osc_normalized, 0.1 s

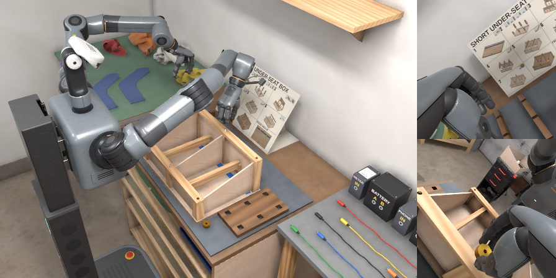R 570 -113 253, 0 1 -100, -95 -32 0, 18, tips 16 28 123, 25 62 125, 6 62 124, -13 42 57. L 600 277 274, 0 0 -100, -100 -2 0, 54, tips 17 13 122, 24 -58 126, 6 -57 124, -12 -33 68. Base. Camera -204 -1165 1196, 42 66 -62, 84 -54 1

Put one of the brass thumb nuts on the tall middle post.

[-0.005, 0.026, -0.044, -0.001, 0.001, 0.045, 0.93, 0.000, 0.000, 0.000, 0.000, 0.000, 0.000, 0.000, 0.000, 0.000, 0.000, 0.000, 0.000, 0.000, 0.000, 0.000, 0.000, 0.000, 0.000, -0.13, 0.000, 0.000, 0.000, 0.000, 0.000, 0.000, 0.000, 0.000, 0.000, 0.000, 0.000, 0.000, 0.000, 0.000, 0.000]
